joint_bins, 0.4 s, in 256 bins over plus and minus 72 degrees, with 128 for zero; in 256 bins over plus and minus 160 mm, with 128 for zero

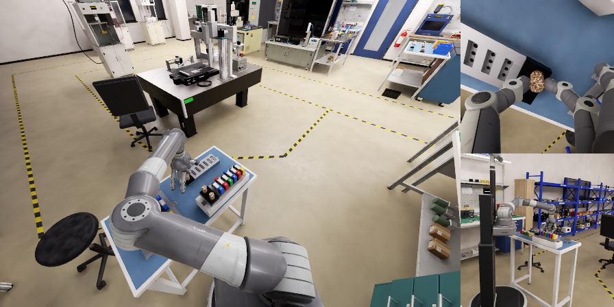R joints -75 74 -78 88 45 95 167, 584 322 80, 0 0 -100, -90 43 0, 18, tips 0 -22 176, 30 95 176, 0 19 177, -30 95 177. Torso joints 795. Base. Camera 21 145 810, 69 -10 -72, -14 -99 0

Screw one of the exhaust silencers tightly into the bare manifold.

128 129 127 128 129 129 132 6 128 128 128 128 128 128 128 128 128 128 128 128 128 128 128 128
